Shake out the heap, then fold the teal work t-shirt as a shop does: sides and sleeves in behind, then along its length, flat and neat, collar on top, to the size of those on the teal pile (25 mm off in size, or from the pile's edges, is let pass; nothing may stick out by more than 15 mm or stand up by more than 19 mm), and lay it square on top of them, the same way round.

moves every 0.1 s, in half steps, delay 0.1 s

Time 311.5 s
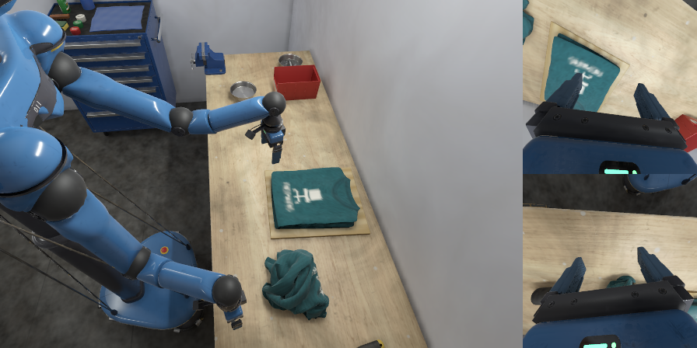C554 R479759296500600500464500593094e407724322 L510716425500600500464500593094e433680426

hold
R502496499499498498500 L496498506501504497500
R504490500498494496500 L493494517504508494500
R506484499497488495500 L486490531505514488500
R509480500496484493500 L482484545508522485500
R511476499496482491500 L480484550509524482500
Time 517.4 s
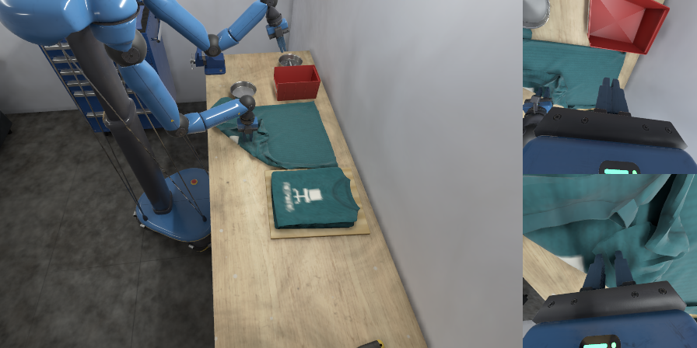C554 R486778497500600500599500513021e417714457 L528703574534593489593468517004e444694566

hold
R499502498
hold
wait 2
R500502500
hold
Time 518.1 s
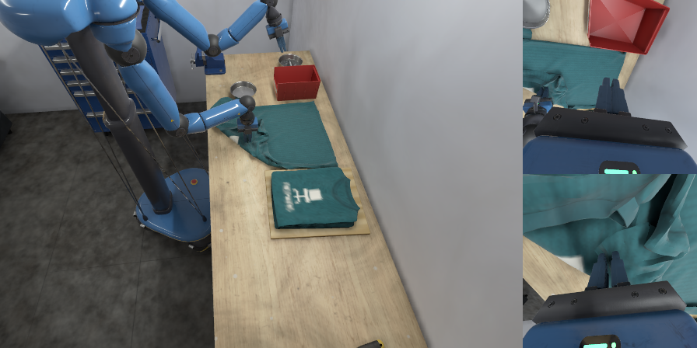C554 R486778497500600500599500513011e417714457 L528703574534593489593468517004e444694566

hold
hold
hold
R500502500
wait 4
R500502500
hold
hold
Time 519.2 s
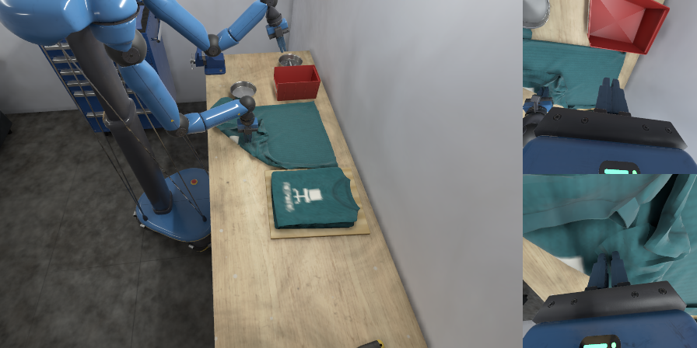C554 R486779497500600500599500513012e417714457 L528703574534593489593468517004e444694566

hold
hold
hold
hold
hold
R500502500
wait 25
R500500500500500500494
R500500500500500500494
R500502500500500500494
hold
hold
hold
hold
hold
R499500498500500500490
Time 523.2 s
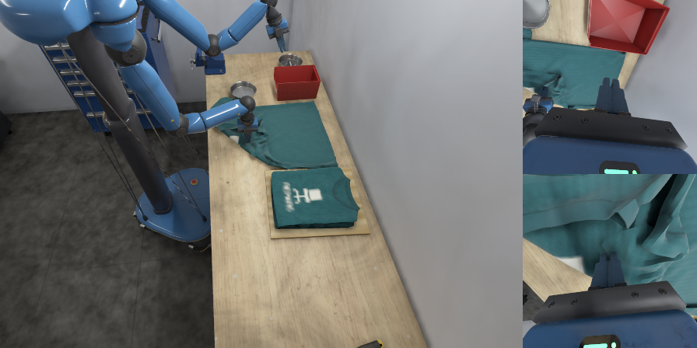C554 R486779497500600500599500513005e417714457 L528703574534593489593468517004e444694566

hold
R498502501
hold
R500502500
hold
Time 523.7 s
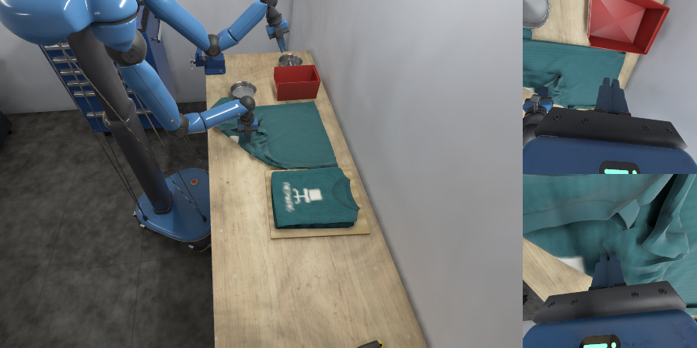C554 R486779497500600500599500513004e417714457 L528703574534593489593468517004e444694566

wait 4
R499494498
R497486499
R496480497
R496472497
R498468496
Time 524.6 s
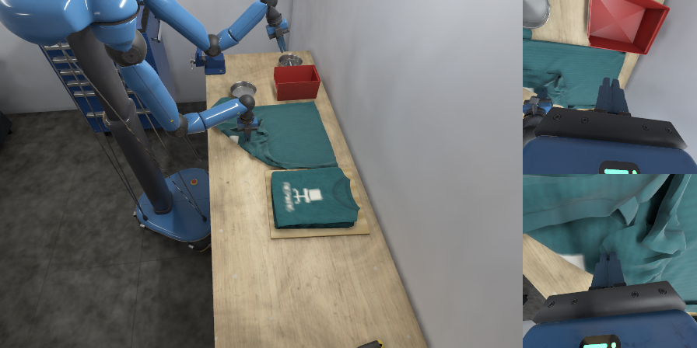C554 R486776496500600500599500513004e416714456 L528703574534593489593468517004e444694566

R498468496
R496476497
R497484499
R499492498
hold
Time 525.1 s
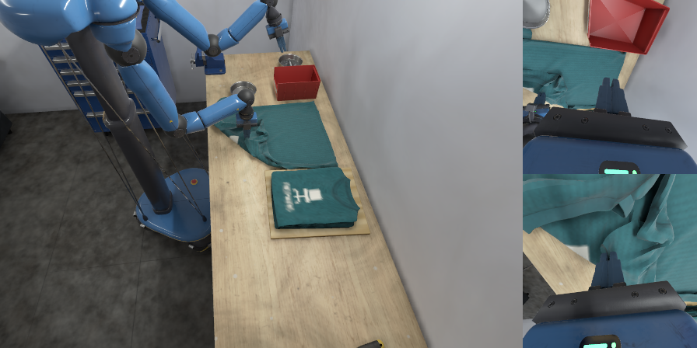C554 R485769496500600500599500513004e416714456 L528703574534593489593468517004e444694566

R500498500
hold
hold
hold
R500500500
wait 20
R498484496
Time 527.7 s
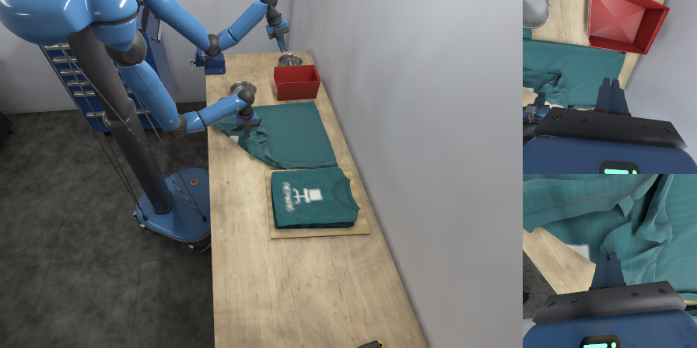C554 R485769496500600500599500513004e416714456 L528703574534593489593468517004e444694566

R496468493500500496500
R493452486501500493500
R491440482501498493500
R489438477500498491500
R490446474500500491500
